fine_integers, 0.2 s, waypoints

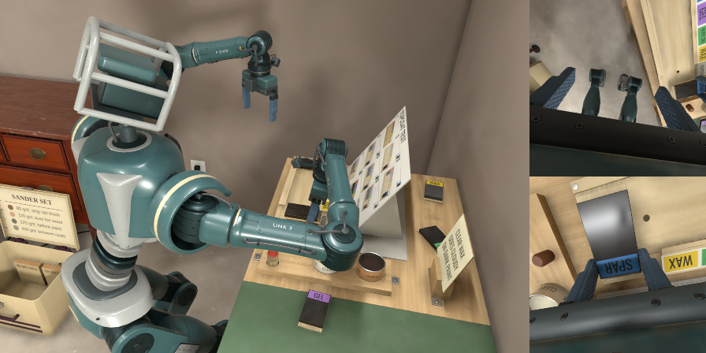R 430 -233 67, -12 13 -98, 83 56 -2, 55. L 481 58 263, 0 0 -100, 0 -100 0, 110. Base. Camera -324 -861 845, 55 62 -56, 75 -67 1
42985,-23257,6724,-13917,-26281,-949,5518,48086,5780,26336,-31408,-28,-12,11000,0,0,0

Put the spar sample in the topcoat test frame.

43905,-21175,6080,-13772,-26425,-988,4565,48085,5759,26315,-31413,-27,-4,11000,2,4,1
